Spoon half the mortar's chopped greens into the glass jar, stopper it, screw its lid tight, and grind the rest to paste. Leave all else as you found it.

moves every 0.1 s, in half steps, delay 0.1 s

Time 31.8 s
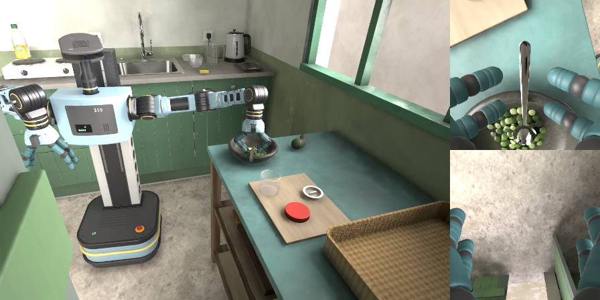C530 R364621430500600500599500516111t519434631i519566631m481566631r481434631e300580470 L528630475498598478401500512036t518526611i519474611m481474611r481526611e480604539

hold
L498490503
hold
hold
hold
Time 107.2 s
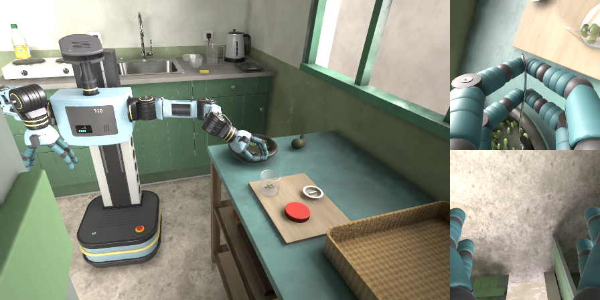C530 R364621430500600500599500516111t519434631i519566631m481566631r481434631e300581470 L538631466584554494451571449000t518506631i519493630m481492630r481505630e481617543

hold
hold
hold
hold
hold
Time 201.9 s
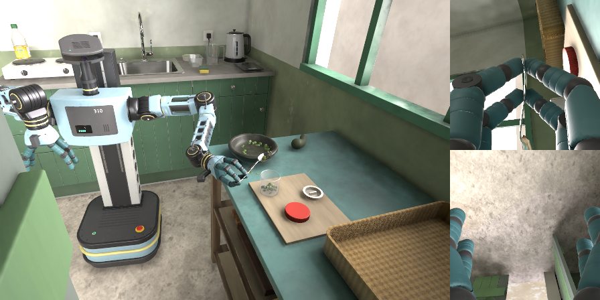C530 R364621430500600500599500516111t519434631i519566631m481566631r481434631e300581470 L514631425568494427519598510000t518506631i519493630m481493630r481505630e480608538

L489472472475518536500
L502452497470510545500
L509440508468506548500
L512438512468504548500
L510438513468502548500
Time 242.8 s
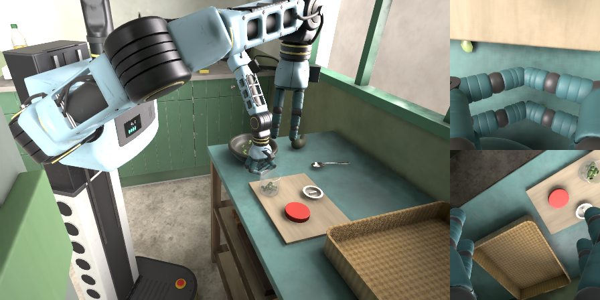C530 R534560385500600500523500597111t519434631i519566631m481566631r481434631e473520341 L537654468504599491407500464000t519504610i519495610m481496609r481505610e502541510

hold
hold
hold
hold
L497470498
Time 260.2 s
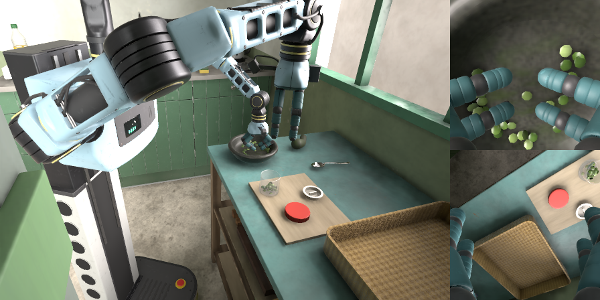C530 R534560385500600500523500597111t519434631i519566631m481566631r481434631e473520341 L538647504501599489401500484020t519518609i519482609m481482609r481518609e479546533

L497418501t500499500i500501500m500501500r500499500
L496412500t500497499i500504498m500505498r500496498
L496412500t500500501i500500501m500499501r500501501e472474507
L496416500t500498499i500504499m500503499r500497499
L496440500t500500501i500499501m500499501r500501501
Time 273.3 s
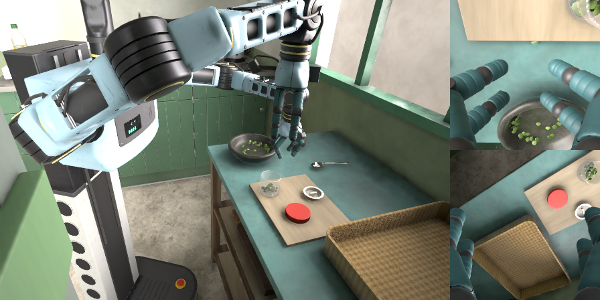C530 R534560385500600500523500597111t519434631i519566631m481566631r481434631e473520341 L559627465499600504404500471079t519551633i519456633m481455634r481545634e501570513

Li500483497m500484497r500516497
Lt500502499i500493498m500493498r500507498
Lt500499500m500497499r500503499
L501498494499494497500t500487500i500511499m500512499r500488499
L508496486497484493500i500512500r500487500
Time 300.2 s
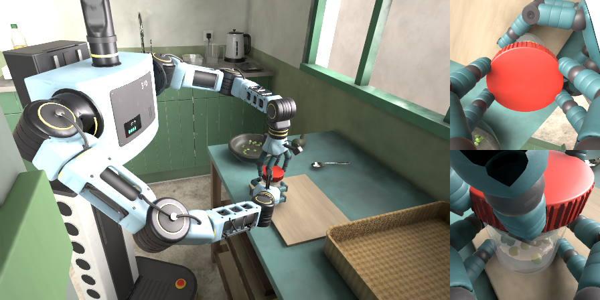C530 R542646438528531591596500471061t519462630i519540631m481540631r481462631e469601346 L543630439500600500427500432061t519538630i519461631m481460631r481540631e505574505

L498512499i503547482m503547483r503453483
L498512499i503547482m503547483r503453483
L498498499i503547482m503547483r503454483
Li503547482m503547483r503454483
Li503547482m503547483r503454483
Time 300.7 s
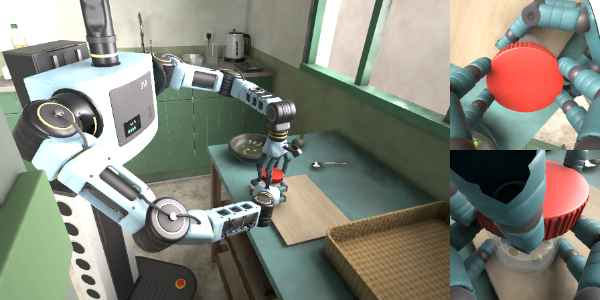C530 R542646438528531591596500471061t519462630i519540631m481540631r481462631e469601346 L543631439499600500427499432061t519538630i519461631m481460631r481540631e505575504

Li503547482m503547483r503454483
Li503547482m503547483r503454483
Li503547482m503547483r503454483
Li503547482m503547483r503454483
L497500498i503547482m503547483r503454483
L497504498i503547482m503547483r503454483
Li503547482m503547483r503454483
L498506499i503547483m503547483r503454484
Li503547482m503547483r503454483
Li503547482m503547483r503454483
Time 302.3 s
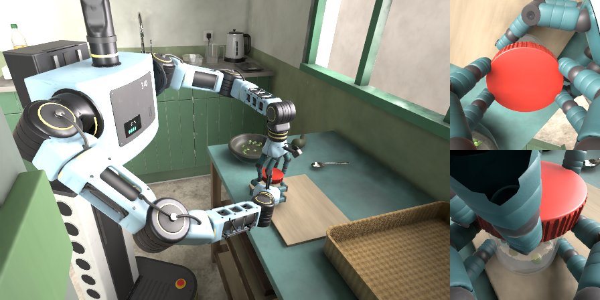C530 R542646438528531591596500471061t519462630i519540631m481540631r481462631e469601346 L543632439499600500427500432061t519538630i519461631m481460631r481540631e505575505

L497502498i504547482m504547483r504454483
L497504498i504547483m504547484r504454484
L498506499i504547483m504547484r504454484
L498506499i504547482m504547483r504454483
L498506499i504547482m504547483r504454483
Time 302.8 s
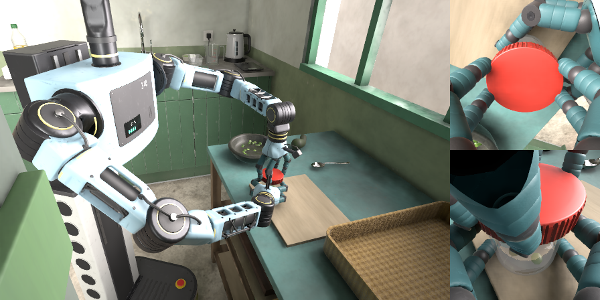C530 R542646438528531591596500471061t519462630i519540631m481540631r481462631e469601346 L543633438500600500427500432061t519538630i519461631m481460631r481540631e504575504

L497506501i504546483m504547484r504454484
L496506500i504546483m504546484r504454484
L498508499502500497500i504546483m504546484r504454484
L498510499506500494500i504546483m504547484r504454484
L498508499507500493500i504546483m504547484r504454484
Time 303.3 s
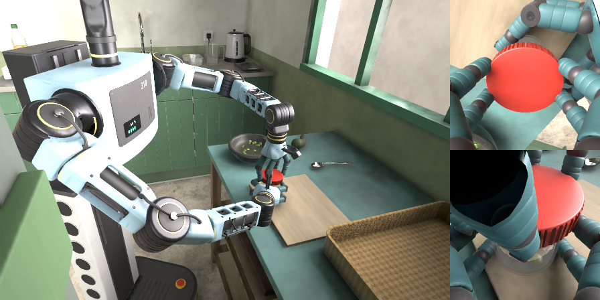C530 R542646438528532591596500471061t519462630i519540631m481540631r481462631e469601346 L543633438502600502427503432061t519538630i519461631m481460631r481540631e505575504

L498508499507500493500i504546483m504546484r504454484
L497506501505498496500i504546483m504546484r504454484
L499506502502498501500i504546483m504546484r504454484
L501506503498498503500i504546483m504547484r504454484
L501506503498498503500t499472495i504546483m504547484r504454484
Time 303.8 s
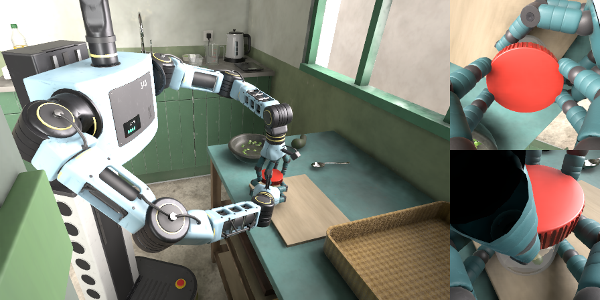C530 R542646438528531591596500471061t519462630i519540631m481540631r481462631e469601346 L543633438503600503428504431061t519538630i519461631m481460631r481540631e505575504

Li504546483m504547484r504454484
L497504501i504546483m504546484r504454484
Li504546483m504547483r504454484
R498498499500500500500 L498498499500500500500i504546483m504547483r504454484
Li504546482m504547483r504454483
Li504546482m504546483r504454483
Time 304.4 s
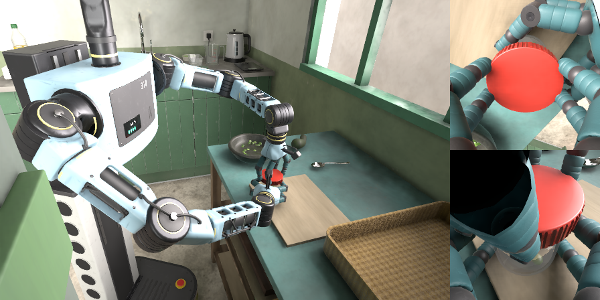C530 R542646438527532591596500471061t519462630i519540631m481540631r481462631e469601346 L543633438502600502428503431061t519538631i519461631m481460631r481540631e505575504

Li504546482m504546483r504454483
Li504546482m504547483r504454483
L498500499500502500500t499469493i504549480m504550480r504450480
L498502499500536500500t499467492i503552478m503552478r503448478
L498502499502578501500i503552477m503553477r503448478
L497504501503612502500i503552477m503553477r503447478
L498504499503628502500i503552477m503553477r503447478
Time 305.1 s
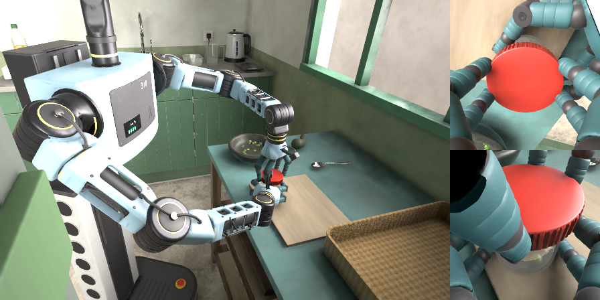C530 R542646438528532591596500471061t519462630i519540631m481540631r481462631e469601346 L543633438502600502412503452061t519538631i519461631m481460631r481540631e505575504

L498504499502634504500i503552477m503553477r504447478
L500502500502634504500i503552477m504553477r504447478
L500502500503634502500i504552477m504553477r504447478
L500502500503634502500i504552477m504553477r504447477
L500504500503636502500i504552477m504553477r504447477
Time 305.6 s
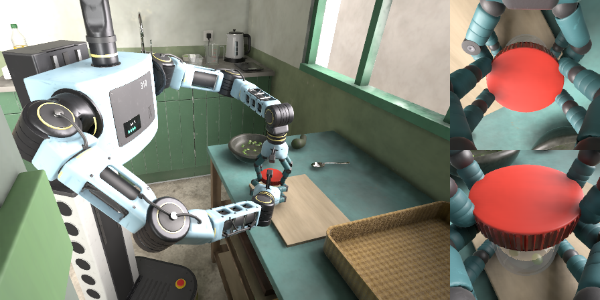C530 R542646438528532591596500471061t519462630i519540631m481540631r481462631e469601346 L543633438501600502416500555061t519538631i519462631m481460631r481540631e505574504

L500502500503636502500i504552477m504553477r504447477
L500502500503634502500i504552477m504553477r504447477
L500502500503634502500i504552477m504553477r504447477
L500502500503634502500i504552477m504553477r504447477
L501502498503636502500i504552477m504553477r504447477
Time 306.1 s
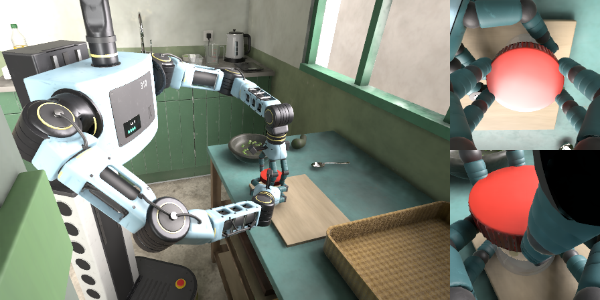C530 R542646438528532591596500471061t519462630i519540631m481540631r481462631e469601346 L542633438501600502491498600061t519538631i519462631m481460631r481540631e505573504

L501502498502636501500i504552477m504553477r504447477
L501504498502634501500i504552477m504553477r504447477
L501502498502634501500i504552477m504553477r504447477
L501502498503634499500i504552477m504553477r504447477
L501502498503636499500i504552477m504553477r504447478
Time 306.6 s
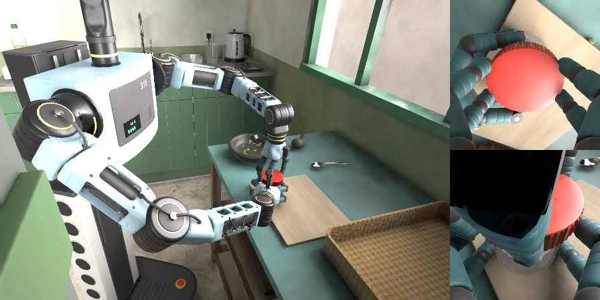C530 R542646438528532591596500471061t519462630i519540631m481540631r481462631e469601346 L543634439500600502584499554061t519538631i519461631m481460631r481540631e506572504

L501502498503636499500i504552477m504553477r504447478
L499502497503636499500i504552477m504553477r504447478
L499502497502634501500i504552477m504553477r504447477
L499502497502634501500i504552477m504553477r504447477
L499502497502632501500i504552477m504553477r504447478
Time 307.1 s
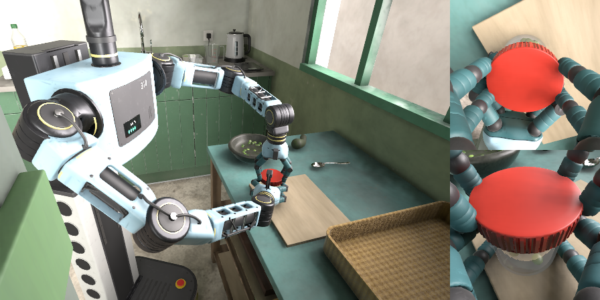C530 R542646438528532591596499471061t519462630i519539631m481540631r481462631e469601346 L543634439500600503595500468061t519538631i519461631m481460631r481540631e506571504

L498502496500600500500i504552477m504553477r504447477
Li504552477m504553477r504447477
L498500496499522497500i504552476m504553477r504447477
Li504552477m504553477r504447477
Li504552476m504552477r504447477
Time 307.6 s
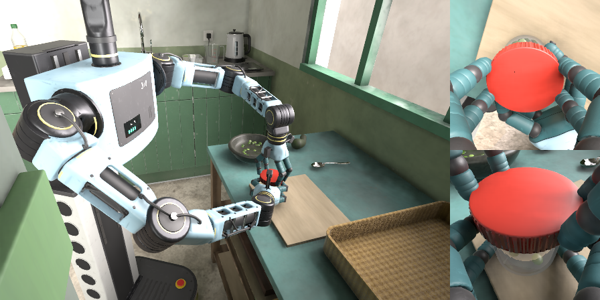C530 R542646438528532591596499471061t519462630i519539631m481540631r481462631e469601346 L543634439501600503565502424061t519538631i519461631m481460631r481540631e506570504

L498500496498502499500i504552476m504552477r504447477
Li504552477m504552478r504447478
Li504552477m504552478r504447478
Li504552476m504552477r504447477
L498498499500500500500i504552476m504552477r504447477
Li504552476m504552477r504447477
Li504552477m504552478r504447478
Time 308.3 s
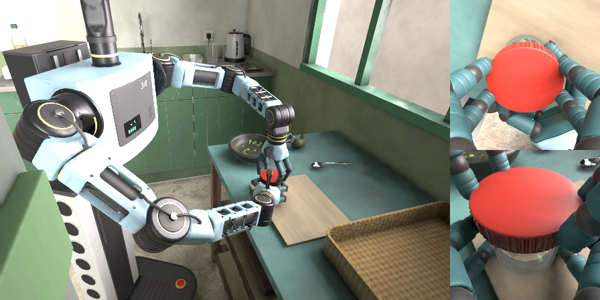C530 R542646438528532591596500471061t519462630i519539631m481540631r481462631e469601346 L543634439501600503565502424060t519538631i519462631m481460631r481540631e506570504

Li504552477m504552478r504447478
Lt499476496i503539488m503539488r503460488
Lt499493500i501512499m501512499r501488499
Lt500501500i500499500m500499500r500501500
Lt500503500i500497500m500497500r500503500
Lt500504500i500496500m500496500r500504500
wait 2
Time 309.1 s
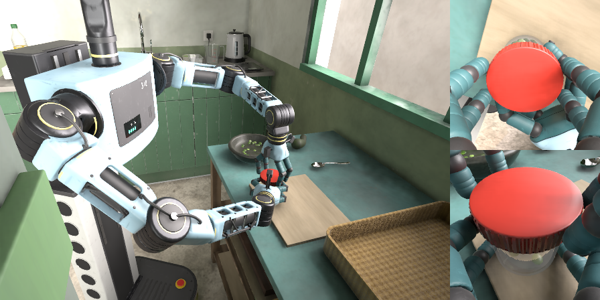C530 R542646438527532591596500471061t519462630i519540631m481540631r481462631e469601346 L543634439501600503565502424071t519543631i519456631m481455631r481545631e506570504

Lt500501500m500501500r500499500
L498500499498490499500m500501500r500499500
L497500498498452496500t499501500
L497500498498412496500
L497500498498382496500
L498500499498372496500
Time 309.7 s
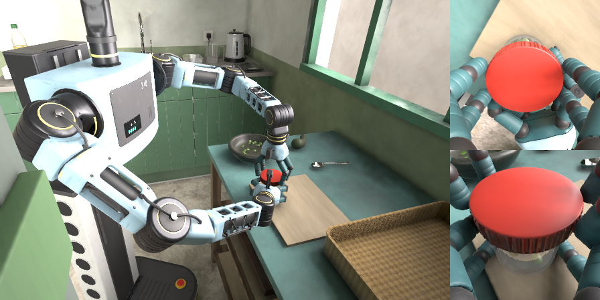C530 R542646438527532591596500471061t519462630i519540631m481540631r481462631e469601346 L543634438502600502594499466072t518544631i519456631m481456631r481543631e506571504

L498500499498368496500
Rt499532492i501451480m501450480r501548481 L498500499498368496500e500506496
Ri501451480m501450480r501548481 L498500499497368498500
Ri501451480m501450480r501548481 L498498499497368498500
Rt500532492i501451481m501450480r501548481 L498498499497368498500
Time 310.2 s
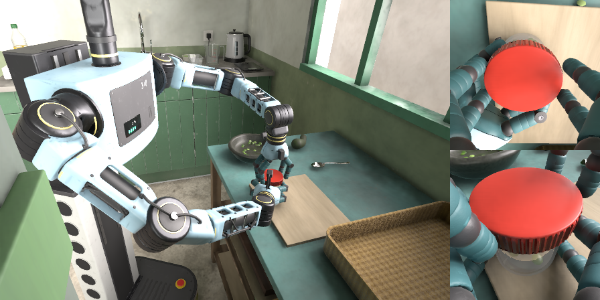C530 R542646438527532591596500471061t518462630i519539631m481540631r481462631e469601346 L543634438502600502586497551072t518544631i519456631m481456631r481543631e505573504

L497500498499368497500
L497500498499368497500
L498500499498368496500e500508496
L498498499498366496500
L498498499498366496500
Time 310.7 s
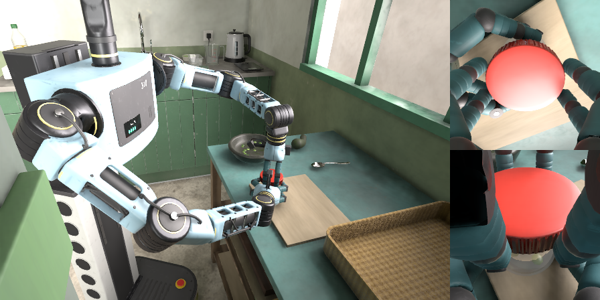C530 R542646438527532591596500471061t518462630i519539631m481540631r481462631e469601346 L543634438502600503505497600072t518544631i519456631m481456631r481543631e505576504

L498498499497368498500
L498498499497368498500
L497500501498368496500e497512498
L498500499498368496500
L498500499498368496500
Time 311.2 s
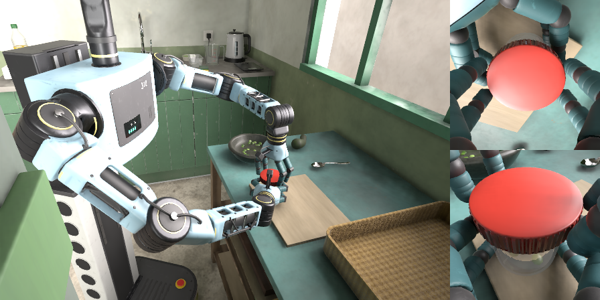C530 R542646438527532591596500471061t518462630i519539631m481540631r481462631e469601346 L543634438502600502419500559072t518544631i519456631m481456631r481544631e504579503

L498498499498368496500
L498500499498368496500e498510496
L498500499498368496500
L498498499498366496500
L497498501498376496500
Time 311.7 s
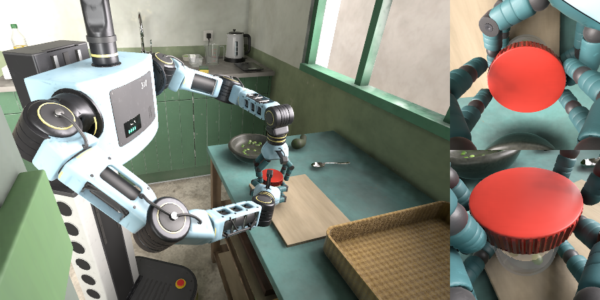C530 R542646438527532591596500471061t518462630i519539631m481540631r481462631e469601346 L543634438502600502406502465072t518544631i519456631m481456631r481544631e503581503

L497498501499416497500
L497500498498458499500
hold
L498498499500496500500t500495500i500505500m500506500r500495500
hold
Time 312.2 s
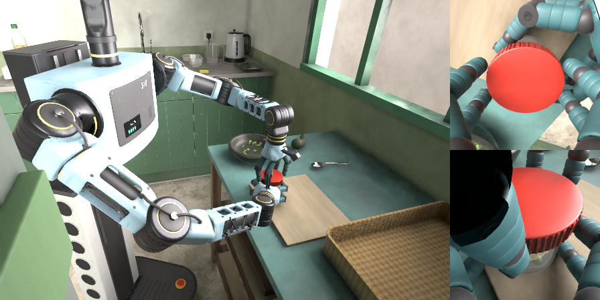C530 R542646438527532591596500471061t518462630i519539631m481540631r481462631e469601346 L543634438501600502426502433068t518542631i519458631m481458631r481543631e502583503

Lt500495500i500505500m500506500r500499500
Lt500499500i500501500m500501500r500499500
L498498499t500486499i500521498m500521498r500478498
Lt500473495i500539490m500540490r500459490
Lt500465490i500549481m500550480r500449481
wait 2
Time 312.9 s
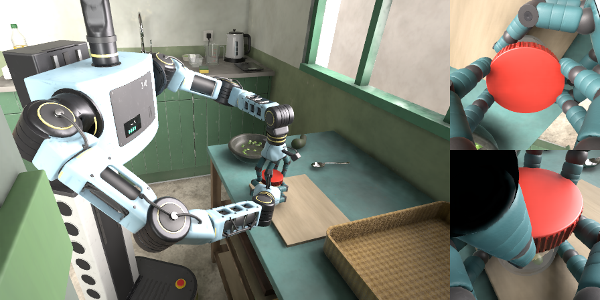C530 R542646438527532591596500471061t518462630i519539631m481540631r481462631e469601346 L543634438501600502426503433060t519538630i519462631m481461631r481539631e502583502

Li500548481m500549481
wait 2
L498496499500510500500t499467490i500550479m500551478r500449480
L498498499500548500500t499466490i500551478m500553477r500448479
L498500499502588501500
L498502499502616501500
L498504499501628503500
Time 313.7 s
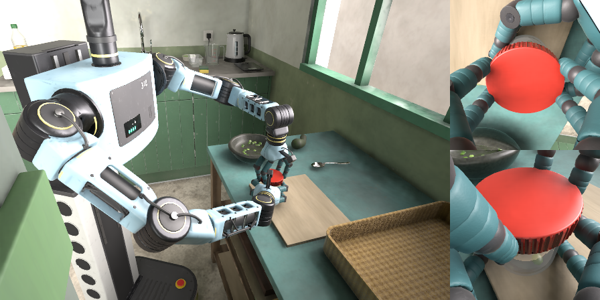C530 R543646438528532591596500471061t518462630i519539631m481540631r481462631e469601346 L543634438502600502403502478060t519538630i519462631m481461631r481539631e503582503

L498506499502632504500t499465490i500552477r500448478
L500506500502632504500
L500506500503632502500
L500504500503632502500
L500504500503632502500
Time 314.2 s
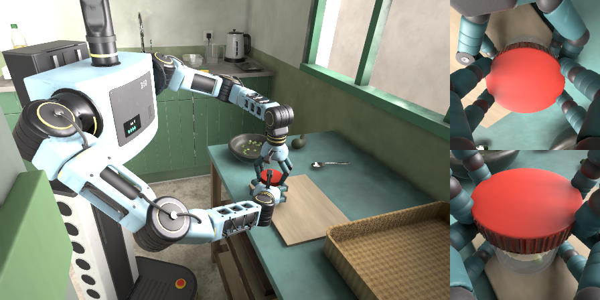C530 R543646438528532591596500471061t518462630i519539631m481540631r481462631e469601346 L543635438502600502421500561060t519538630i519462631m481462631r481539631e503580503

L500504500503632502500
L500504500503632502500
L500502500503632502500
L500504500503632502500
L500504500503632502500
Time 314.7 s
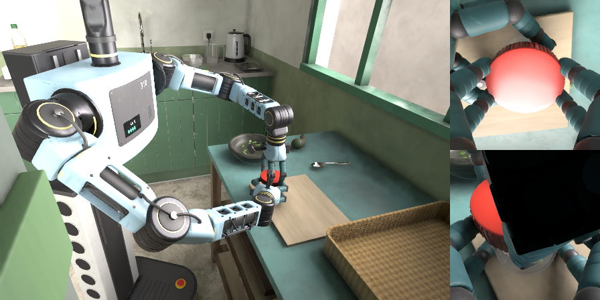C530 R543646438528532591596500471061t519462630i519539631m481540631r481462631e469601346 L543635438501600502516498599060t519538630i519462631m481461631r481539631e504578504

L500502500503632502500
L500502500503632502500
L500502500503632502500
L500504500503632502500
L500504500502632501500
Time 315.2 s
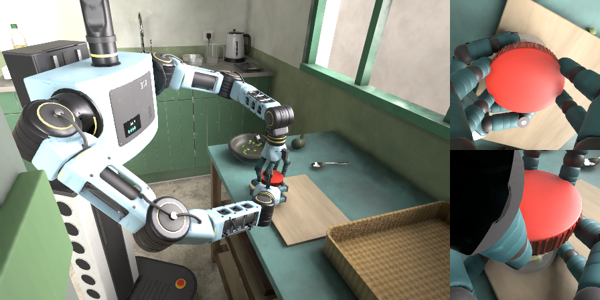C530 R543646438528532590595500470060t519463630i519539631m481540631r481462631e469601346 L543635438501600502586498551060t519538630i519462631m481462631r481539631e505576504

L498504499502634501500
Ri501452481m501452481r501548481 L497502498502638501500
R497498501500498500500 L497498501500470500500
hold
hold
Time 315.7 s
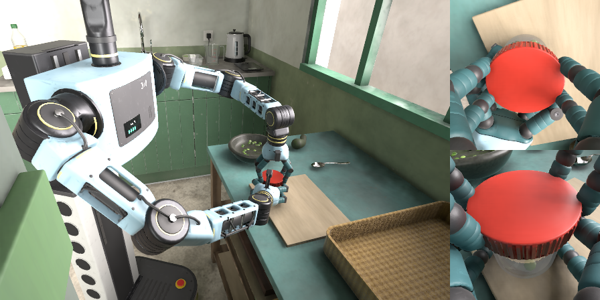C530 R543646438531533589595500468059t518464631i519539631m481541630r481462631e469601345 L543635438500600502598499518060t519538630i519462631m481461631r481539631e505576504

Rt500530493i501452481m501449481r501547482
Rt500529493i501451480m501448480r501546482 Li501552477m501553476r501448478
hold
hold
hold
